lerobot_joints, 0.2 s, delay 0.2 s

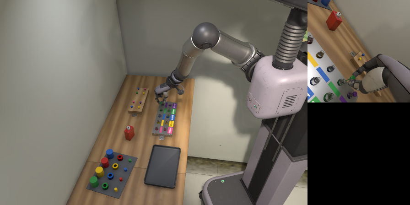R joints 131 -10 -30 128 -35 40 48, 439 -291 81, 4 -1 -100, 97 -26 5, 2, tips 13 28 104, 14 48 106, 6 38 54, -8 35 49. Torso joints 816. Base. Camera 611 619 889, -11 -74 -66, -98 20 -6
{"j1.pos": 130.7, "j2.pos": -10.4, "j3.pos": -30.4, "j4.pos": 128.3, "j5.pos": -34.5, "j6.pos": 39.8, "j7.pos": 47.9, "grip.pos": 2, "thumb_x.pos": 12.6, "thumb_y.pos": 28.3, "thumb_z.pos": 104.4, "index_x.pos": 14.2, "index_y.pos": 48.0, "index_z.pos": 105.5, "middle_x.pos": 5.6, "middle_y.pos": 37.7, "middle_z.pos": 53.7, "ring_x.pos": -8.3, "ring_y.pos": 35.0, "ring_z.pos": 48.5, "t1.pos": 816.4, "forward.pos": 0.0, "left.pos": 0.0, "turn_left.pos": 0.0}

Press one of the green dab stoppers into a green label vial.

{"j1.pos": 127.0, "j2.pos": -9.0, "j3.pos": -29.9, "j4.pos": 126.0, "j5.pos": -33.6, "j6.pos": 39.9, "j7.pos": 47.4, "grip.pos": 0, "thumb_x.pos": 14.6, "thumb_y.pos": 36.2, "thumb_z.pos": 102.4, "index_x.pos": 14.2, "index_y.pos": 41.0, "index_z.pos": 103.5, "middle_x.pos": 5.6, "middle_y.pos": 37.7, "middle_z.pos": 53.6, "ring_x.pos": -8.3, "ring_y.pos": 36.0, "ring_z.pos": 47.5, "t1.pos": 816.4, "forward.pos": 0.0, "left.pos": 0.1, "turn_left.pos": 0.0}
